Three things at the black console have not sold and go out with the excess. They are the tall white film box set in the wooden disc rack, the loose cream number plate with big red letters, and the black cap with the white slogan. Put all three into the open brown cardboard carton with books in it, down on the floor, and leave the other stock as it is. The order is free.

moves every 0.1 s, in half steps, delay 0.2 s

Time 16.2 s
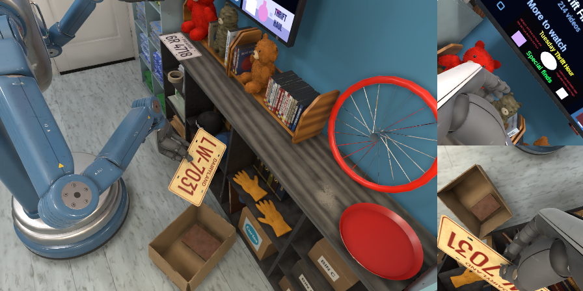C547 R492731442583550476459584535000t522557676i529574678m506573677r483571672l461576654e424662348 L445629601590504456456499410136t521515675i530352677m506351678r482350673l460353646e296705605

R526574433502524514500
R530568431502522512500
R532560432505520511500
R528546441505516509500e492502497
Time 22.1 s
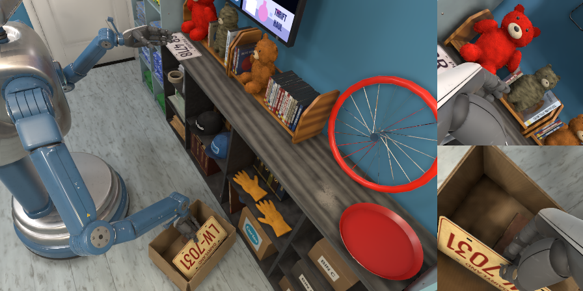C547 R503858415564565458454575547000t522557676i530573678m506574677r482571672l461576654e415741360 L445687601590504456456499410136t521515675i530352677m506351678r482350673l460353646e296763605

R498584502
R496580501
R496574499
R498558502
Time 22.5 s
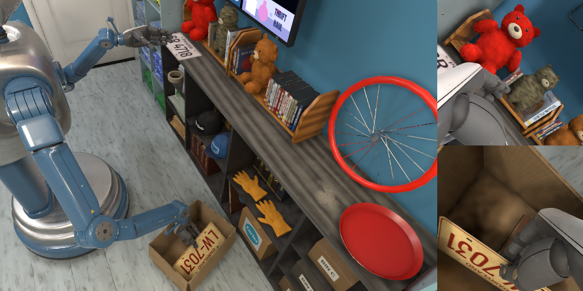C547 R503877415564565458454575547000t522557676i530573678m506574677r482572672l461576654e414750370 L445687601590504456456499410136t521515675i530352677m506351678r482350673l460353646e296763605

R498546500
R498536502
R498530500
R496518501
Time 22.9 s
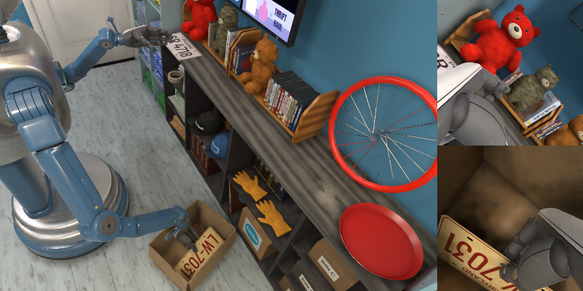C547 R503889415564565458455576547000t522557676i530573678m506574677r482572672l461576654e414756378 L445687601590504456456499410136t521515675i530352677m506351678r482350673l460353646e296763605

R498506500t501523491i498482492r501497499
hold
hold
hold
hold
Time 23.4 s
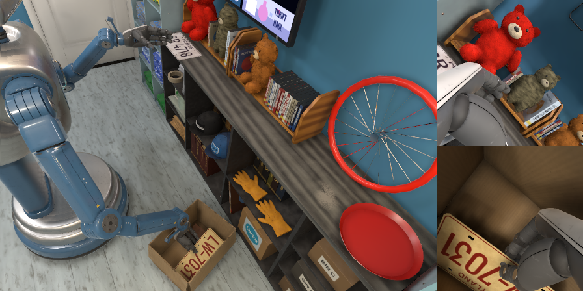C547 R503893415564565459454575547000t522557676i529574678m506574677r482572672l461576654e414757382 L445687601590504456456499410136t521515675i530352677m506351678r482350673l460353646e296763604

hold
R500498498
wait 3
Rt500512496i499490496m500499500r500498499
Rt499500500i500499500m500499500r500499500
Rt500499500i500501500m500501500r500501500l500501500
hold
Rt500500499i500501500m500502500r500502500l500502500
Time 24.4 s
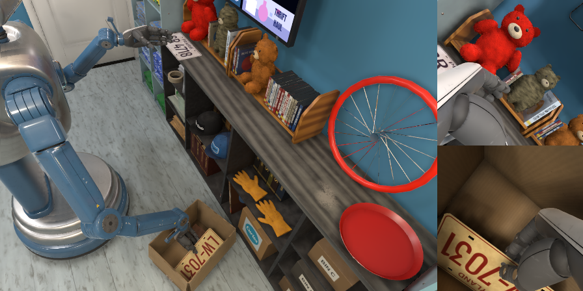C547 R503893415564565459454575547000t521555677i529575679m506574678r482572672l461576654e414757382 L445687601590504456456499410136t521515675i530352677m506351678r482350673l460353646e296763604

Rt500499500m500502500l500502500
Rt500495500i500505499m500505500r500505500l500506500
Rt500491500i500511500m500509500r500509500l500509500
Rt500489500i500514499m500512500r500514500l500510501
Rt500493500i500508500l500509501
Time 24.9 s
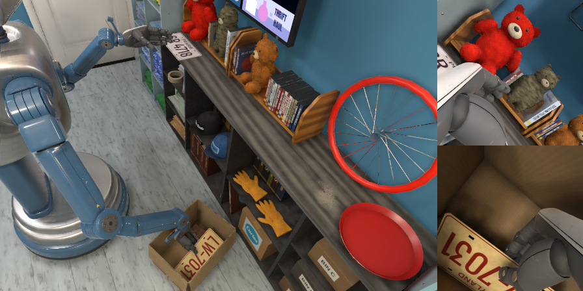C547 R503893415564565459454575548006t521552676i529579678m506579678r482576672l461581654e414757382 L445687601590504456456499410136t521515675i530352677m506351678r482350673l460353646e296763604

Rt500497500r500507500
Rl500503500
hold
hold
Ri501499500
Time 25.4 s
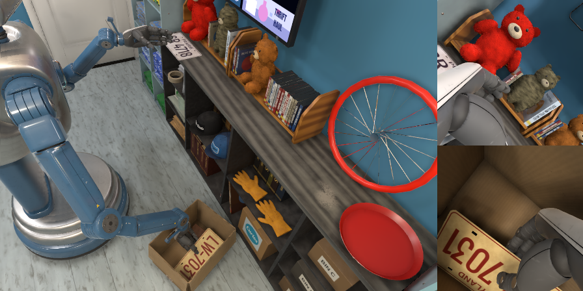C547 R503893415564565459454575548025t521543676i529590678m506589678r482590672l461593655e414757382 L445687601590504456456499410136t521515675i530352677m506351678r482350673l460353646e296763604

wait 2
R489482509505500509500t500496500i500504500m499505500r500505500l500505500
R475466517512500518500t500492500i500509500m499508500r500508500l500508500
R469446522517500523500t500490500i500513499m500511500r500510500l500510500
R469436520517502525500t500491500i500511499m500509500r500508500l500508500
R480414511510502518500i499505500m500505500
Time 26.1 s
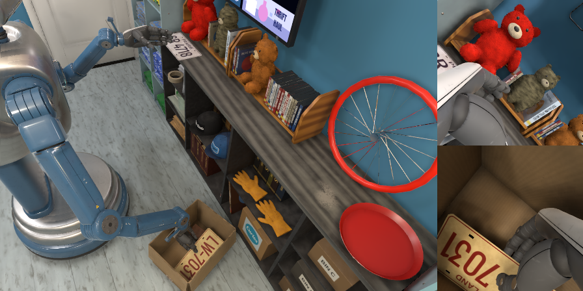C547 R501891416562568460451572549030t521541676i530592678m506592678r482593672l461596655e414755379 L445687601590504456456499410136t521515675i530352677m506351678r482350673l460353646e296763604

R493394505i499500500e506456444
R500384500
R502382500i500499500
R502382502
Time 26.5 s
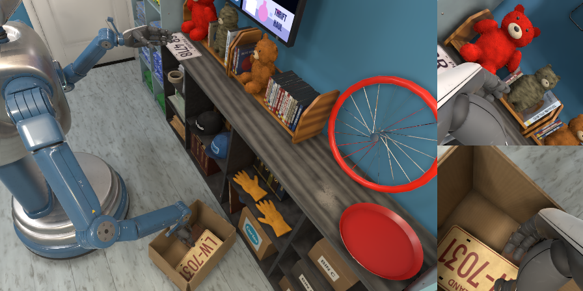C547 R495874420552579467443561555051t521531676i530604678m506602678r482602672l461605655e416747367 L445687601590504456456499410136t521515675i530352677m506351678r482350673l460353646e296763604

R503384508502500500500
R503386523
R505392537502502498500
R506400559504502499500e516486498
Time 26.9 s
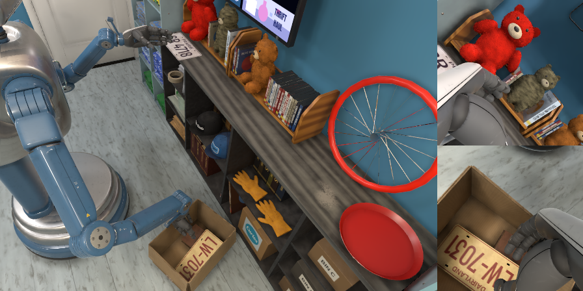C547 R495853420552579467443560555051t521531676i530603678m505602678r482603672l461605655e418735355 L445687601590504456456499410136t521515675i530352677m506351678r482350673l460353646e296763604

R506408572506502497500
R505412579508502497500
R505414579509502495500
R505414581509502495500
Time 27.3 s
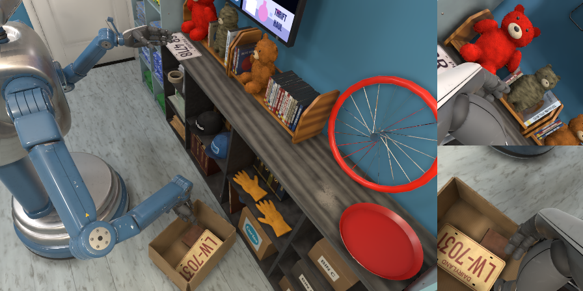C547 R496831431553580471443559558051t521531676i530603678m505602678r482603672l461605655e421729353 L445687601590504456456499410136t521515675i530352677m506351678r482350673l460353646e296763605

R505414581511502493500
R505414579511500493500
R503414577513500494500
R501412579513500494500e518516531
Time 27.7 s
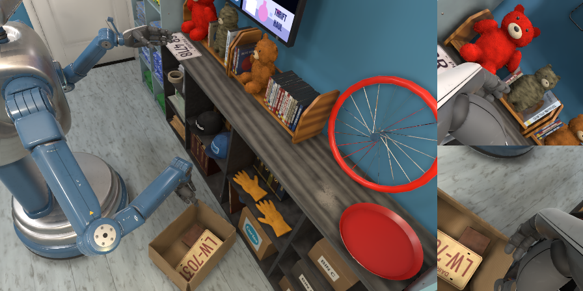C547 R497814448555580476446556563051t521531676i530603678m505602678r482603672l461605655e425730356 L445687601590504456456499410136t521515675i530352677m506351678r482350673l460353646e296763605

R501414579513500494500
R501414577513498492500
R502414575515498492500
R500412575515500492500
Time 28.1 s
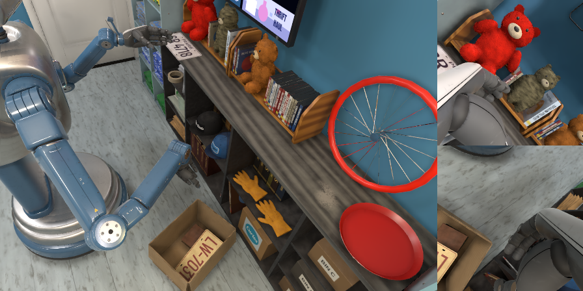C547 R497796464559579483448553567051t521531676i530603678m505602678r482603672l461605655e429732362 L445687601590504456456499410136t521515675i530352677m506351678r482350673l460353646e296763604

R499412577515500492500
R498412574515498492500e524518546
R498414572517498492500
R498412572517498492500
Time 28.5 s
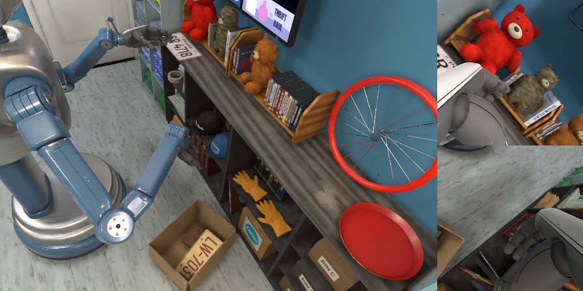C547 R498779480563577491451548572051t521531676i530603678m505602678r482603672l461605655e434734368 L445687602590504456456499410136t521515675i530352677m506351678r482350673l460353646e296763604

R500412573517498492500
R498410572517498492500
R498412570517498492500e528512557
R498410570517496492500e528510560
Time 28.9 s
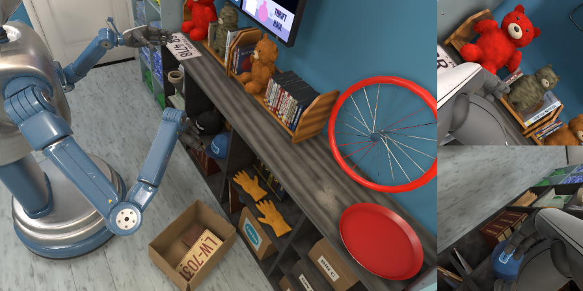C547 R498761495567575501452542577051t521531676i530603678m505602678r482603672l461605655e439736378 L445687602590504456456499410136t521515675i530352677m506351678r482350673l460353646e296763604

R498410570517496492500e530506561
R500408569519498493500e532502563
R500410569519498493500e531500565
R501410567517498492500e533496567
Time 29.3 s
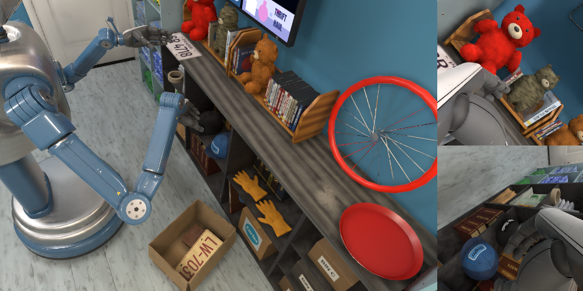C547 R497745508570571510452536580051t521531676i530603678m505602678r482603672l461605655e445738390 L445687602590504456456499410136t521515675i530352677m506351678r482350673l460353646e296763604

R501408567517498492500e533492569
R501408567517496494500e532490573
R501408567517496494500
R501408567517498496500
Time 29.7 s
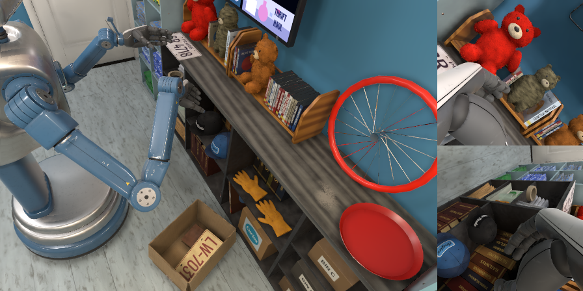C547 R498724524573566520453527584051t521531676i530603678m505602678r482603672l461605655e452737404 L445687602590504456456499410136t521515675i530352677m506351678r482350673l460353646e296763604

R503406567515498496500
R503406565515498496500
R503406565515498496500e526472576
R505406563515498496500e523472578
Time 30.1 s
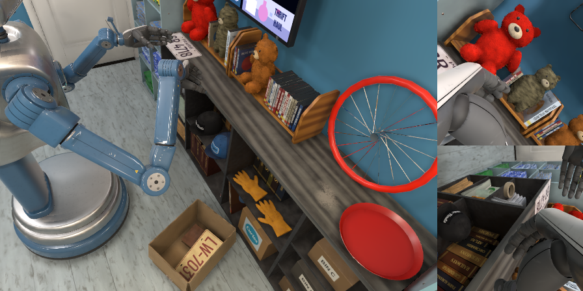C547 R498708537574562527452520586051t521531676i530603678m505602678r482603672l461605655e459732419 L445687602590504456456499410136t521515675i530352677m506351678r482350673l460353646e296763604

R507404564515498496500
R507406564515498496500
R507404564514498498500
R507404562512498498500
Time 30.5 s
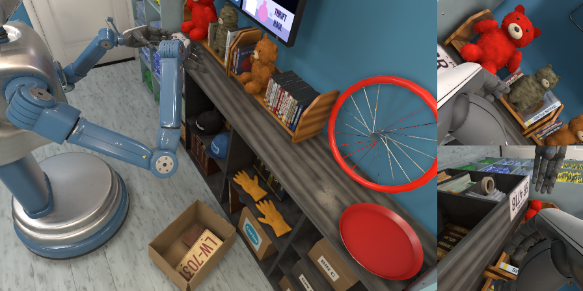C547 R499689551575558533452513587051t521531676i530603678m505602678r482603672l461605655e465725436 L445687602590504456456499410136t521515675i530352677m506351678r482350673l460353646e296763604

R509404562512500498500e516448575
R509406562510500497500e511448576
R510408560510500499500
R507420549510498499500
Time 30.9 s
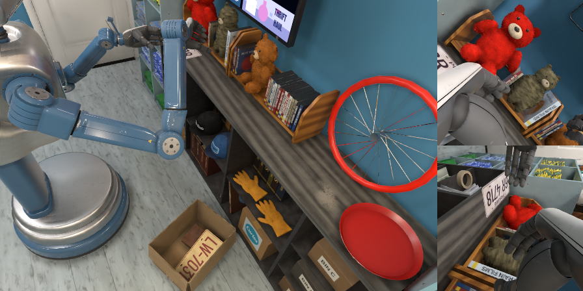C547 R501669564575555538451506587051t521531676i530603678m505602678r482603672l461605655e470713451 L445687602590504456456499410136t521515675i530352677m506351678r482350673l460353646e296763604

R507440537
R503466519
R501486504504500499500
hold
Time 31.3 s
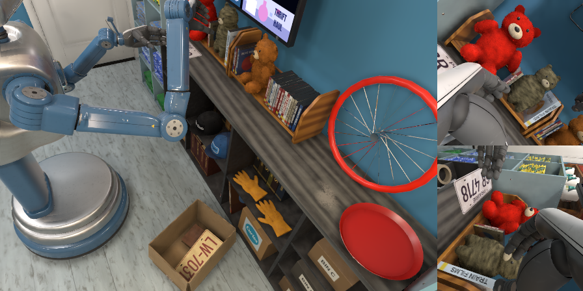C547 R503651577574553542451501587051t521531676i530603678m505602678r482603672l461605655e471702463 L445687602590504456456499410136t521515675i530352677m506351678r482350673l460353646e296763604

R501500496502500498500
R502500498
R519512511
R539526522
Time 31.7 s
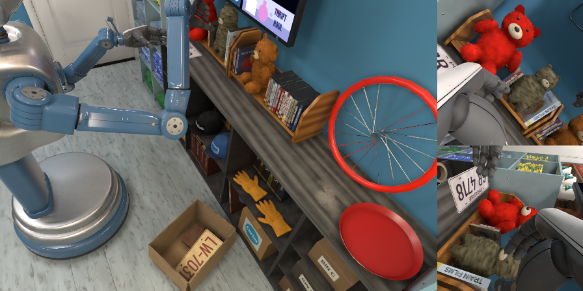C547 R503650578574552542451500587051t521531676i530603678m505602678r482603672l461605655e471702464 L445687602590504456456499410136t521515675i530352677m506351678r482350673l460353646e296763605

R556538534500498500500
R563542537
R567542540
R563540537e489510519
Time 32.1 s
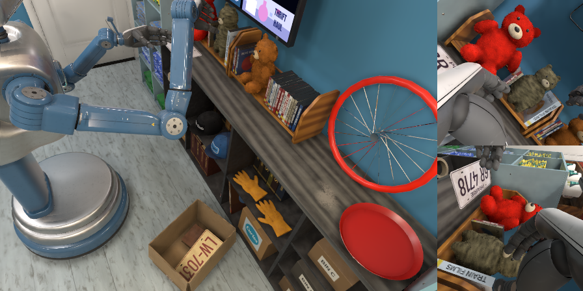C547 R510654583574552542450500587051t521531676i530603678m505602678r482603672l461605655e471703465 L445687602590504456456499410136t521515675i530352677m506351678r482350673l460353646e296763605

R556532532
R547526527
R538518519e504490499
R532514517e512480488
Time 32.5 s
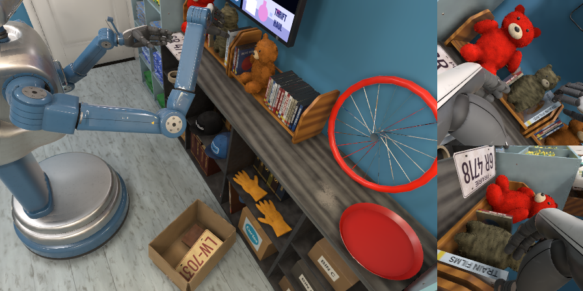C547 R523663591574553542450500587051t521531676i530603678m505602678r482603672l461605655e469703468 L445687602590504456456499410136t521515675i530352677m506351678r482350673l460353646e296763604

R531510512e509482491
R529510512
R517506506
R508504503t500502500
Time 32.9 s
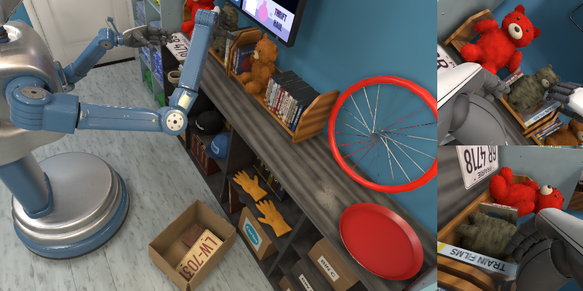C547 R531667596574552542450500587051t521530676i530603678m505602678r482603672l461605655e471700467 L445687602590504456456499410136t521515675i530352677m506351678r482350673l460353646e296763604

R502502500502498500500
Rt501503500
hold
Rt501501500m500499500r500499500l500499500
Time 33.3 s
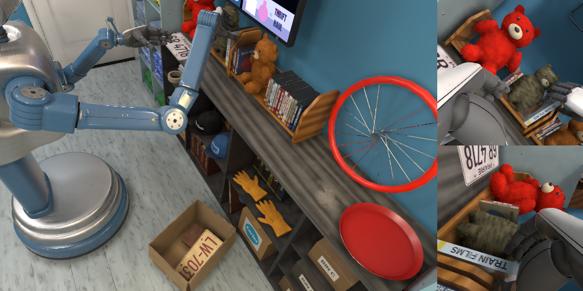C547 R533667596574552542450500587052t520529676i530603678m505602678r482602672l461605655e471700468 L445687602590504456456499410136t521515675i530352677m506351678r482350673l460353646e296763604

Rt501500500i500497500m500495500r500496500l500496500
hold
Ri500496500m500495500r500496500l500495500
Rt501500500i500497500m500495500r500496500l500495500
R504502501i500497500m500495500r500496500l500495500
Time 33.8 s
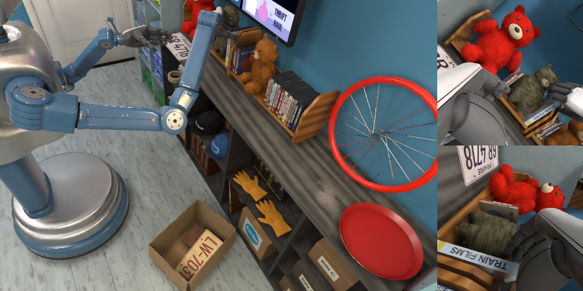C547 R533667597574552543450500587050t521528676i530601678m506599678r482600672l461603655e471700468 L445687602590504456456499410136t521515675i530352677m506351678r482350673l460353646e296763604

Ri500497500m500495500r500496500l500495500
R502502500i500497500m500495500r500496500l500495500
Ri500497500m500495500r500496500l500495500
Ri500497500m500495500r500496500l500495500
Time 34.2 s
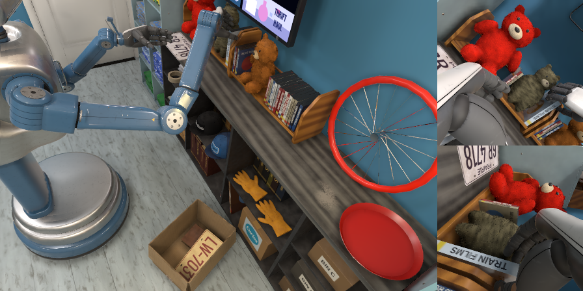C547 R533667597574552543450500587045t521528676i529596678m506592678r482594672l461596655e471700468 L445687602590504456456499410136t521515675i530352677m506351678r482350673l460353646e296763604

Ri500497500m500495500r500496500l500495500
Ri500497500m500495500r500496500l500495500
Ri500497500m500495500r500496500l500495500
Ri500497500m500495500r500496500l500495500
